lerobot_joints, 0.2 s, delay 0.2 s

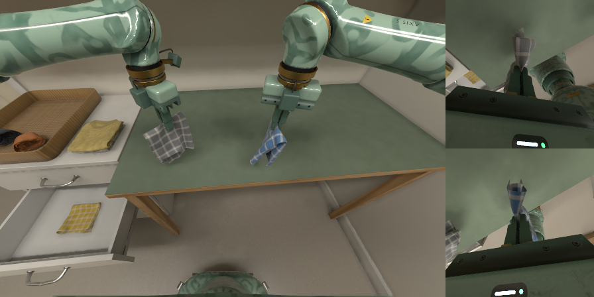R joints 115 36 -88 103 -118 118 43, 501 -145 983, -1 0 -100, -25 -97 0, 4. L joints 119 36 -94 102 142 -113 64, 503 150 985, -1 -1 -100, -64 -77 1, 3. Torso joints 223. Base. Head 0 50. Camera 195 1 1252, 64 0 -77, 0 -100 0
{"right_j1.pos": 115.0, "right_j2.pos": 35.7, "right_j3.pos": -88.5, "right_j4.pos": 102.9, "right_j5.pos": -118.4, "right_j6.pos": 118.1, "right_j7.pos": 42.7, "right_grip.pos": 3, "left_j1.pos": 119.1, "left_j2.pos": 36.2, "left_j3.pos": -93.6, "left_j4.pos": 102.2, "left_j5.pos": 141.8, "left_j6.pos": -113.5, "left_j7.pos": 63.7, "left_grip.pos": 3, "t1.pos": 223.4, "forward.pos": 0.0, "left.pos": 0.0, "turn_left.pos": 0.0, "pan.pos": 0.0, "tilt.pos": 50.1}

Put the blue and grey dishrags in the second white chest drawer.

{"right_j1.pos": 115.0, "right_j2.pos": 35.8, "right_j3.pos": -88.5, "right_j4.pos": 102.8, "right_j5.pos": -118.3, "right_j6.pos": 118.1, "right_j7.pos": 42.5, "right_grip.pos": 1, "left_j1.pos": 119.1, "left_j2.pos": 36.0, "left_j3.pos": -93.6, "left_j4.pos": 102.0, "left_j5.pos": 141.8, "left_j6.pos": -113.6, "left_j7.pos": 63.7, "left_grip.pos": 0, "t1.pos": 223.4, "forward.pos": -62.8, "left.pos": 63.5, "turn_left.pos": 1.1, "pan.pos": 0.0, "tilt.pos": 50.1}
